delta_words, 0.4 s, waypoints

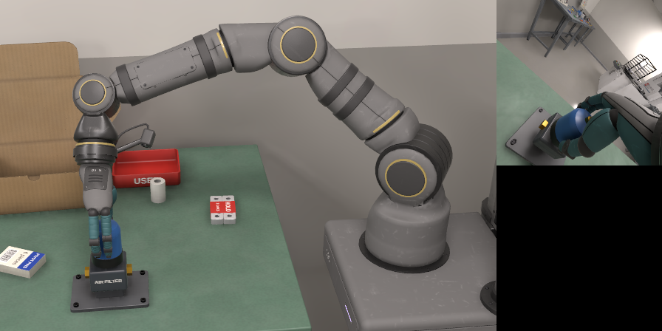R -211 707 1047, 0 100 1, 2 1 -100, 47, tips 14 9 105, 22 68 105, 6 68 106. Base. Camera 808, 0 48 88, 100 -1 0

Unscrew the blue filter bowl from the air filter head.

R right 2 down 4 cw 55 open 4t499498500i499502500m500502500 B500500500
